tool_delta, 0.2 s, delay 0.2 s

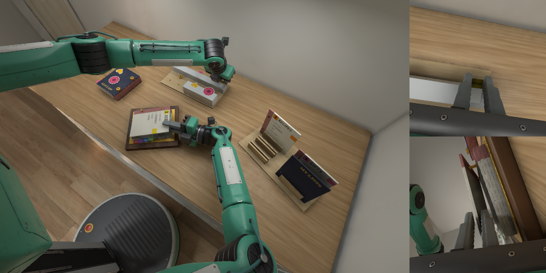R -156 594 382, -94 8 34, 2 98 -18, 11. L 65 610 619, 23 91 34, 84 0 -55, 18. Base. Camera 659, -2 87 49, 100 3 0

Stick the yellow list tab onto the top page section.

R500500499500500500505 L500500500500500500498 B500500500
